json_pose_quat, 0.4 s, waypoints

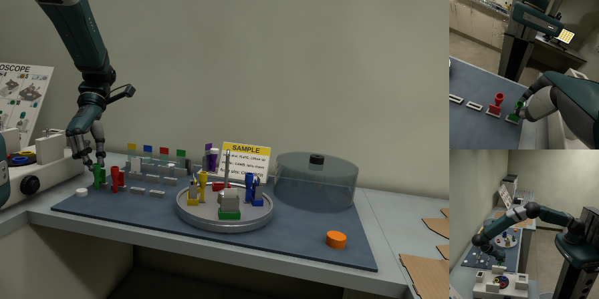R 540 -66 72, -16 -30 -94, -88 47 0, 5, tips 15 31 125, 16 59 126, 7 44 69. Base. Camera -186 -270 313, 96 -12 -26, -10 -99 7
{"arm": {"position": [0.540, -0.066, 0.072], "rotation": [0.146, 0.506, -0.845, 0.087], "gripper": 0.005, "thumb": [0.015, 0.031, 0.125], "index": [0.016, 0.059, 0.126], "middle": [0.007, 0.044, 0.069]}, "base": [0.000, 0.000, 0.000]}

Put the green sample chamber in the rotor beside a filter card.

{"arm": {"position": [0.538, -0.068, 0.107], "rotation": [0.145, 0.497, -0.850, 0.094], "gripper": 0.000, "thumb": [0.015, 0.041, 0.122], "index": [0.017, 0.050, 0.123], "middle": [0.007, 0.044, 0.065]}}
